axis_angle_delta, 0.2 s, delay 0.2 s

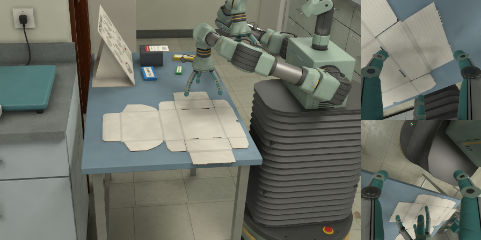R 281 -179 160, -12 32 -94, 5 95 32, 142, tips 0 -81 147, 70 41 147, -70 41 147. L 484 -71 62, 0 0 -100, 0 -100 0, 142, tips 0 82 147, 71 -41 147, -71 -41 147. Base. Camera 852 1620 867, -14 -86 -49, -99 15 3

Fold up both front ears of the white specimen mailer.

right position: 2.6 2.2 -1.9; rotation: -0.89 -0.46 0.00 3.0; gripper: 11.2; thumb: 0.0 1.6 0.0; index: -1.7 -1.0 0.0; middle: 1.7 -1.0 0.0
left position: -1.1 7.0 -0.1; rotation: 0.03 0.03 1.00 32.9; gripper: 11.2; thumb: 0.0 -1.6 0.0; index: -1.8 1.0 0.0; middle: 1.8 1.0 0.0
